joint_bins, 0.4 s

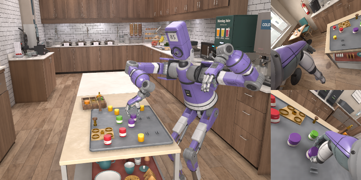R joints 132 20 -108 101 65 -95 126, 550 -69 52, -1 0 -100, 72 -69 0, 36, tips 15 20 125, 24 71 126, 6 71 126, -10 40 66. L joints 149 93 -71 118 94 -97 26, 388 392 300, 0 0 -100, -100 0 0, 96, tips 15 12 123, 21 -106 124, 4 -106 125, -13 -107 122. Torso joints 326. Base. Camera 1498 1055 632, -63 -73 -27, -75 66 -2

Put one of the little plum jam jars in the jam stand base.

144 145 130 141 139 124 120 51 129 141 125 127 121 126 128 121 126 128 128 124 128 128 128 128 128 128 128 255 128 128 128 128 128 128 128 128 128 128 128 128 128 128 128 128
